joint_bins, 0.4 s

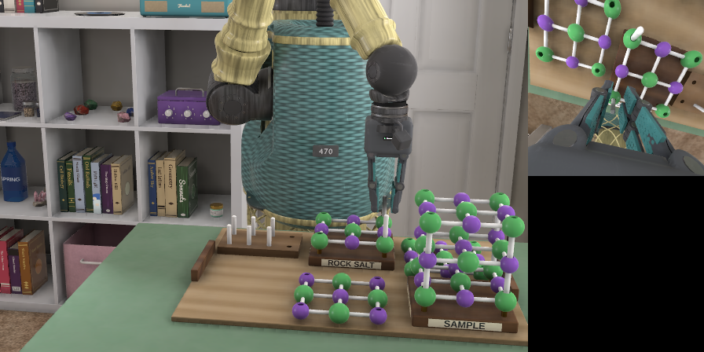R joints 155 -11 28 110 -4 -44 39, 615 79 101, 0 0 -100, -12 -99 0, 22. Torso joints 457. Camera 1872 -120 490, -96 -1 -27, -2 100 1

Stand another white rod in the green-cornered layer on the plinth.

129 129 128 128 128 126 128 50 128
